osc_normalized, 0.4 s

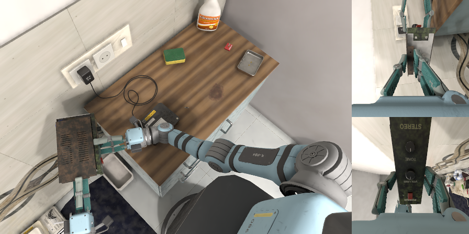R 570 -5 139, 64 76 8, 4 7 -100, 65. L 519 127 174, 76 -64 -8, 0 12 -99, 15. Camera 247 53 952, 20 -34 -92, -80 -59 4

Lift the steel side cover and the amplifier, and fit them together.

[0.000, 0.000, 0.000, 0.000, 0.000, 0.000, 0.07, 0.030, -0.030, 0.001, 0.010, 0.015, -0.014, 1.00]
